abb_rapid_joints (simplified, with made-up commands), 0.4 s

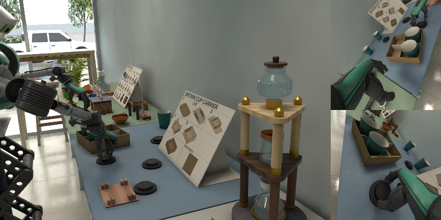R joints 81 57 -107 111 60 -29 16, 441 -124 29, -1 0 -100, 64 77 -1, 53, tips 15 12 124, 24 80 125, 6 81 125, -10 40 66, -22 39 59. L joints -27 64 28 127 76 -61 -12, 388 319 151, -1 -1 -100, -84 55 0, 62, tips 15 -8 125, 24 -85 125, 7 -85 125, -10 -40 66, -22 -39 59. Torso joints 267. Base. Camera 251 -1436 557, 33 91 -25, 94 -35 -4
T_ROB_R: MoveAbsJ [80.5,57.2,-107.3,110.6,60.0,-29.4,16.1], v10, fine, tool0;
T_ROB_R: g_MoveTo 53.3;
T_ROB_R: Set_thumb [15.1,12.4,124.3];
T_ROB_R: Set_index [23.7,80.2,125.2];
T_ROB_R: Set_middle [6.3,81.2,125.2];
T_ROB_R: Set_ring [-10.1,40.1,65.9];
T_ROB_R: Set_little [-21.8,39.1,59.4];
T_ROB_L: MoveAbsJ [-27.0,64.0,28.2,127.4,76.1,-61.4,-11.9], v10, fine, tool0;
T_ROB_L: g_MoveTo 62.3;
T_ROB_L: Set_thumb [14.7,-7.8,124.6];
T_ROB_L: Set_index [23.9,-85.2,125.2];
T_ROB_L: Set_middle [6.6,-85.0,125.4];
T_ROB_L: Set_ring [-9.9,-39.9,65.9];
T_ROB_L: Set_little [-21.5,-38.9,59.4];
Set_torso [266.7];
Set_base [0.0,0.0,0.0];

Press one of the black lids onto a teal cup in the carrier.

T_ROB_R: g_MoveTo 35.1;
T_ROB_R: Set_thumb [15.0,18.0,124.4];
T_ROB_R: Set_index [23.7,76.5,125.2];
T_ROB_R: Set_middle [6.3,76.8,125.3];
T_ROB_R: Set_ring [-10.1,40.3,65.7];
T_ROB_R: Set_little [-21.4,39.2,59.0];
T_ROB_L: g_MoveTo 62.1;
T_ROB_L: Set_thumb [14.8,-7.6,124.7];
T_ROB_L: Set_index [23.8,-85.9,125.2];
T_ROB_L: Set_middle [6.7,-85.2,125.5];
T_ROB_L: Set_ring [-9.9,-39.8,65.8];
T_ROB_L: Set_little [-21.3,-38.8,59.4];
Set_base [0.2,0.0,0.0];
